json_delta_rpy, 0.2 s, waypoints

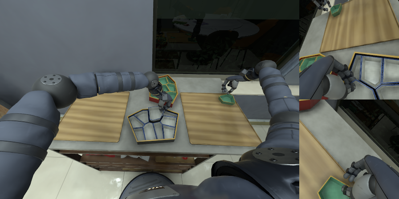R 482 -653 863, -21 12 -97, 98 1 -21, 14, tips 15 33 124, 24 62 126, 6 61 125, -10 40 66, -21 39 59. L 451 -188 867, -14 19 -97, -16 96 22, 0, tips 15 -39 124, 24 -53 125, 6 -53 125, -10 -42 56, -22 -42 51. Base. Head -16 49. Camera 126 -21 1369, 63 -18 -75, -27 -96 0

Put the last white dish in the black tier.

{"right": {"position": {"x": -0.6, "y": 1.0, "z": -13.3}, "grip": 0.15, "thumb": {"thumb_x": 0.1, "thumb_y": -0.1, "thumb_z": 0.0}, "index": {"index_x": 0.2, "index_y": 0.2, "index_z": 0.1}, "middle": {"middle_x": 0.0, "middle_y": 0.1, "middle_z": 0.0}, "ring": {"ring_x": -0.1, "ring_y": 0.6, "ring_z": -0.9}, "little": {"little_x": 0.3, "little_y": 0.0, "little_z": 0.1}}, "left": {"position": {"x": -0.8, "y": 0.0, "z": -10.2}, "rotation": {"roll": 0.0, "pitch": -0.1, "yaw": 0.0}, "thumb": {"thumb_x": 1.1, "thumb_y": -13.9, "thumb_z": -5.0}, "index": {"index_x": -1.3, "index_y": 5.6, "index_z": -2.1}, "middle": {"middle_x": -0.1, "middle_y": 6.6, "middle_z": -3.1}, "ring": {"ring_x": -0.5, "ring_y": 0.5, "ring_z": 0.5}, "little": {"little_x": 0.7, "little_y": 0.9, "little_z": 0.7}}, "base": {"forward": 0.0, "left": -0.1, "turn_left": 0.0}}
